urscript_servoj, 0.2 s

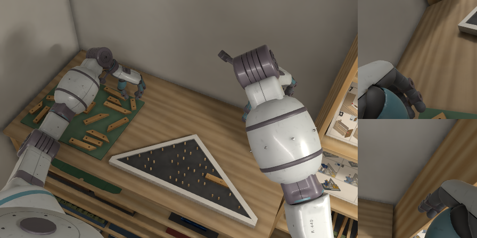R joints 109 16 -60 88 60 -107 60, 716 60 568, 0 0 -100, 100 0 0, 119, tips 21 -14 152, 30 130 154, 6 130 155. L joints 40 48 7 63 66 -81 -52, 678 705 68, 0 0 -100, -88 47 0, 25, tips 22 -35 154, 34 -81 154, 9 -81 155. Torso joints 554. Base. Camera 54 -342 1391, 41 48 -78, 78 -62 3
servoj([1.8942, 0.2820, -1.0520, 1.5353, 1.0527, -1.8732, 1.0463]) # right
rq_move(0) # right
set_thumb([0.021, -0.014, 0.152]) # right
set_index([0.030, 0.130, 0.154]) # right
set_middle([0.006, 0.130, 0.155]) # right
servoj([0.6937, 0.8446, 0.1253, 1.0962, 1.1578, -1.4196, -0.9079]) # left
rq_move(201) # left
set_thumb([0.022, -0.035, 0.154]) # left
set_index([0.034, -0.081, 0.154]) # left
set_middle([0.009, -0.081, 0.155]) # left
set_torso([0.554])
set_base([0.000, 0.000, 0.0000])

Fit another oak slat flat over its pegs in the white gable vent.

servoj([0.6885, 0.8392, 0.1190, 1.1052, 1.1503, -1.4172, -0.8974]) # left
set_middle([0.009, -0.080, 0.155]) # left
set_base([0.000, 0.000, -0.0001])
